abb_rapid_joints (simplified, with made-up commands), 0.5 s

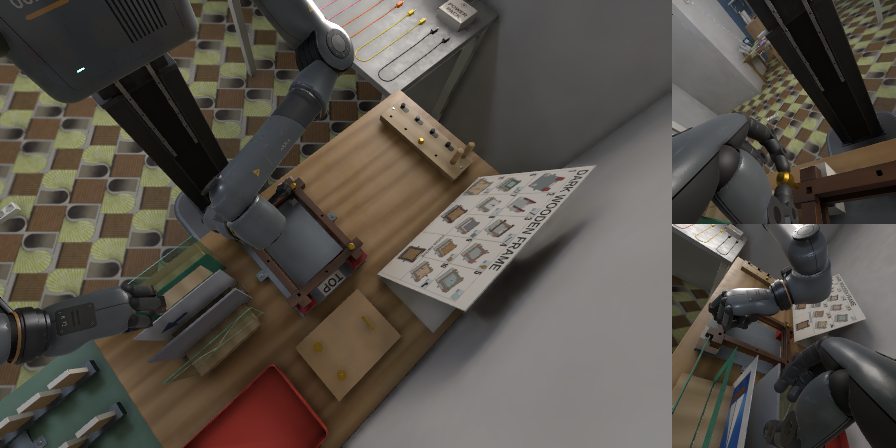R joints 3 65 -1 126 93 -75 -35, 455 -259 245, 0 1 -100, 34 94 1, 31, tips 17 23 123, 26 70 125, 6 70 124, -13 40 67. L joints 48 25 -62 97 93 -91 -84, 379 -45 111, -3 -1 -100, 93 37 -4, 3, tips 17 -31 107, 25 -58 109, 6 -45 64, -14 -43 56. Torso joints 759. Base. Camera 697 -61 805, -23 26 -94, 67 74 4
T_ROB_R: MoveAbsJ [2.8,65.5,-0.6,125.9,92.6,-75.0,-35.3], v10, fine, tool0;
T_ROB_R: g_MoveTo 30.6;
T_ROB_R: Set_thumb [16.8,23.3,123.4];
T_ROB_R: Set_index [25.6,70.3,124.6];
T_ROB_R: Set_middle [5.6,70.5,124.1];
T_ROB_R: Set_ring [-13.1,40.2,67.3];
T_ROB_L: MoveAbsJ [48.5,24.7,-61.7,96.6,93.1,-91.1,-84.4], v10, fine, tool0;
T_ROB_L: g_MoveTo 3.3;
T_ROB_L: Set_thumb [16.7,-31.4,106.9];
T_ROB_L: Set_index [24.9,-57.5,108.9];
T_ROB_L: Set_middle [5.6,-44.9,63.7];
T_ROB_L: Set_ring [-13.5,-42.7,56.5];
Set_torso [758.8];
Set_base [0.0,0.0,0.0];

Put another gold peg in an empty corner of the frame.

T_ROB_R: g_MoveTo 30.3;
T_ROB_R: Set_thumb [16.9,24.0,123.5];
T_ROB_R: Set_index [25.6,70.9,124.8];
T_ROB_R: Set_ring [-13.1,40.3,67.5];
T_ROB_L: MoveAbsJ [47.6,24.1,-62.7,94.8,91.7,-89.8,-86.3], v40, fine, tool0;
T_ROB_L: g_MoveTo 0.0;
T_ROB_L: Set_thumb [19.3,-38.4,103.9];
T_ROB_L: Set_index [24.0,-50.7,105.1];
T_ROB_L: Set_middle [5.6,-44.4,64.3];
T_ROB_L: Set_ring [-13.5,-43.2,56.6];
Set_base [0.1,0.0,0.0];
